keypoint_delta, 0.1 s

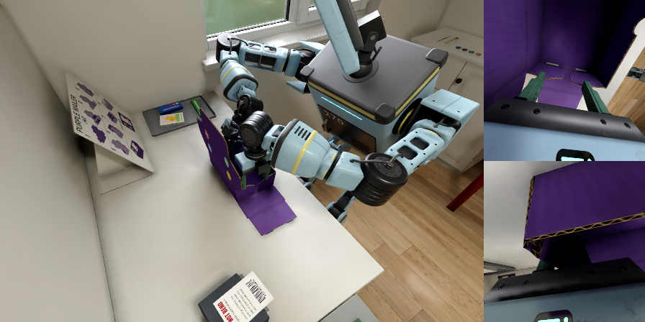R -83 661 675, -50 82 -27, 48 0 -88, 31. L 33 613 501, 1 100 0, 88 -1 47, 71. Base. Camera 1512, -1 72 69, 100 1 0

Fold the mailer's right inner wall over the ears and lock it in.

R499500500515500473485500527 L500510500506499503498500500
